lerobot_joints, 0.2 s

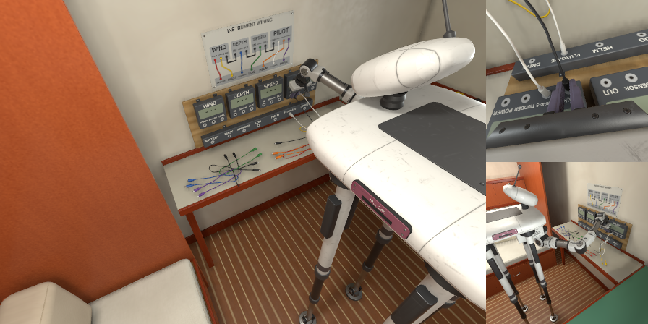R joints 62 90 -69 88 77 -84 24, 866 -186 994, 50 1 -87, -1 100 0, 12. Torso joints 566. Base. Camera -188 524 1705, 69 -24 -68, -42 -90 -11
{"j1.pos": 62.3, "j2.pos": 89.8, "j3.pos": -68.9, "j4.pos": 88.3, "j5.pos": 77.0, "j6.pos": -83.5, "j7.pos": 23.6, "grip.pos": 11, "t1.pos": 565.7, "forward.pos": 0.0, "left.pos": 0.0, "turn_left.pos": 0.0}

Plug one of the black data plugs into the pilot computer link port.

{"j1.pos": 61.3, "j2.pos": 90.5, "j3.pos": -70.0, "j4.pos": 86.5, "j5.pos": 77.4, "j6.pos": -82.3, "j7.pos": 23.2, "grip.pos": 0, "t1.pos": 565.7, "forward.pos": 0.2, "left.pos": 0.0, "turn_left.pos": 0.0}
